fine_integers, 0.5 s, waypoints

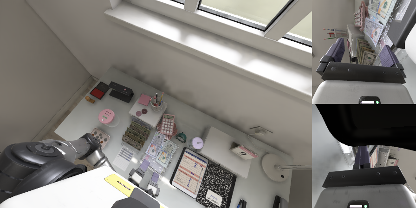R 70 -48 799, 87 8 -48, 48 4 88, 0. L 99 40 854, 93 -9 -35, -34 4 -94, 94. Base. Camera 209 27 1633, 32 17 -93, 48 -88 0
6999,-4811,79908,15127,16485,9749,0,9887,4040,85386,-14035,15482,-10765,9400,0,0,0

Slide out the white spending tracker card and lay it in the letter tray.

7636,-4733,79965,15464,16891,9317,1700,9802,4256,83657,-13779,15820,-11004,9400,-20,-6,4
